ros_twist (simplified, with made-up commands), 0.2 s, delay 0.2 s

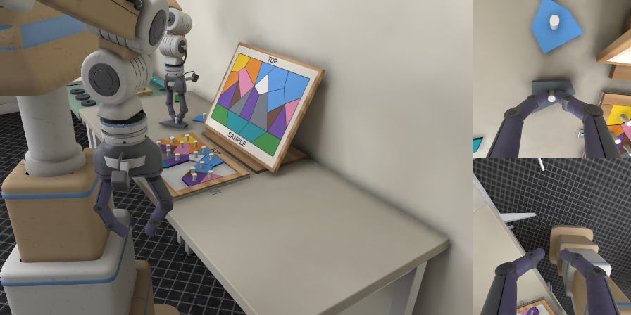R 237 -341 156, 0 0 -100, -100 0 0, 23, tips 0 -20 146, 0 20 146. L 248 425 31, 0 0 -100, 61 -80 1, 7, tips 0 12 146, 0 -12 146. Base. Camera 343 -848 528, 7 89 -45, 100 -7 2

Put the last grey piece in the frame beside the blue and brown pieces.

right_twist: {linear: {x: -0.002, y: 0.001, z: 0.001}, angular: {x: 0.00, y: 0.00, z: 0.00}}
right_gripper: {position: 0.023}
right_thumb: {thumb_x: 0.000, thumb_y: 0.000, thumb_z: 0.000}
right_index: {index_x: 0.000, index_y: 0.000, index_z: 0.000}
left_twist: {linear: {x: 0.010, y: -0.097, z: 0.063}, angular: {x: 0.00, y: 0.03, z: 0.51}}
left_gripper: {position: 0.000}
left_thumb: {thumb_x: 0.000, thumb_y: 0.000, thumb_z: 0.000}
left_index: {index_x: 0.000, index_y: 0.000, index_z: 0.000}
cmd_vel: {linear: {x: 0.000, y: 0.000}, angular: {z: 0.00}}
